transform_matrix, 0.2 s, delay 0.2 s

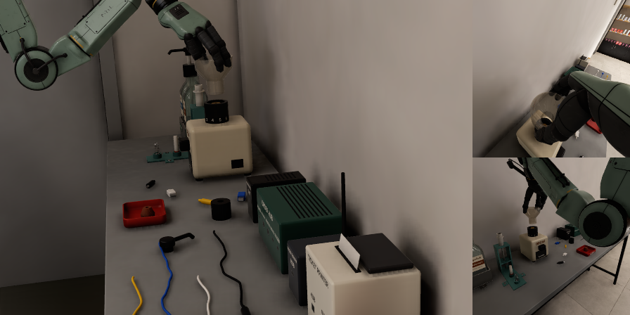R 562 -242 288, 40 -1 -91, -5 -100 0, 85, tips 19 5 149, 31 110 150, 8 109 150, -13 51 68. Camera -233 -1767 528, 47 84 -27, 86 -50 -6
matrix: 0.914 -0.048 0.404 0.562 -0.046 -0.999 -0.015 -0.242 0.404 -0.005 -0.915 0.288; gripper: 0.085; thumb: 0.019 0.005 0.149; index: 0.031 0.110 0.150; middle: 0.008 0.109 0.150; ring: -0.013 0.051 0.068

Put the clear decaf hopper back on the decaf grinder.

matrix: 0.913 -0.030 0.407 0.562 -0.033 -0.999 0.000 -0.238 0.407 -0.013 -0.913 0.276; gripper: 0.070; thumb: 0.020 0.023 0.148; index: 0.030 0.101 0.151; middle: 0.008 0.100 0.149
